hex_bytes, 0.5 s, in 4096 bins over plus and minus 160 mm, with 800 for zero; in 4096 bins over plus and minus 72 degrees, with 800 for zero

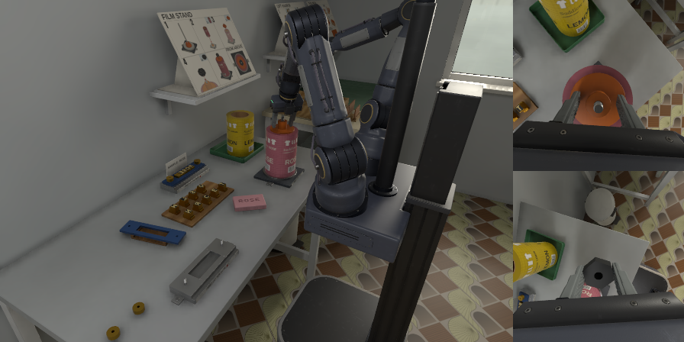R 246 416 1406, -16 96 22, 98 19 -9, 44. L 107 463 1225, -9 94 32, 96 0 26, 58. Base. Camera 689, 1 48 88, 100 -2 0

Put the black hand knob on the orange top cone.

800800800800800800B0D8007FD65E800800800737800800800
